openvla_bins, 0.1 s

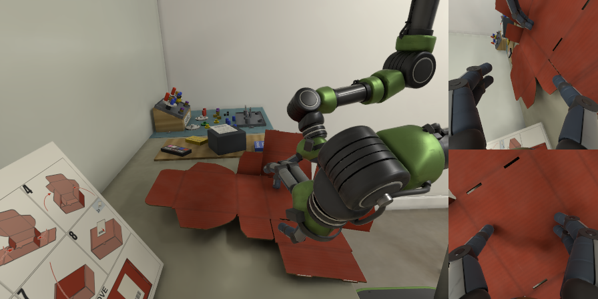R 193 110 730, -37 93 -3, -85 -33 42, 100, tips 0 -59 145, 12 58 147, -12 59 147. L 106 94 540, -28 1 96, 16 99 3, 100, tips 0 59 145, 12 -58 147, -12 -58 147. Base. Camera 399, -6 -93 -35

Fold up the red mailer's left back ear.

128 128 128 128 128 128 201 128 128 128 128 128 128 128 128 128 116 138 128 128 124 126 203 128 128 128 128 128 128 128 128 128 128 128 128
